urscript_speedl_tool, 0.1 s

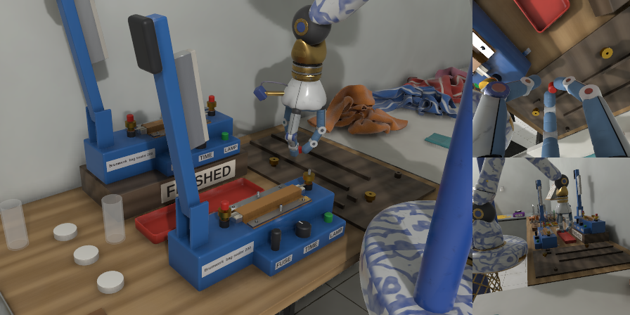R 146 411 926, -1 100 0, 45 0 89, 19, tips 0 -25 146, 13 6 148, -13 5 148. Base. Camera 528, 1 43 90, 100 -3 0

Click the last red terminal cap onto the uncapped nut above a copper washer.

speedl(in_tool([-0.112, -0.220, -0.083, 0.00, 0.03, -0.30]), a=5)
rq_move(247)
set_thumb([0.000, 0.000, 0.000])
set_index([0.000, 0.000, 0.000])
set_middle([0.000, 0.000, 0.000])
set_base([0.000, 0.000, 0.00])
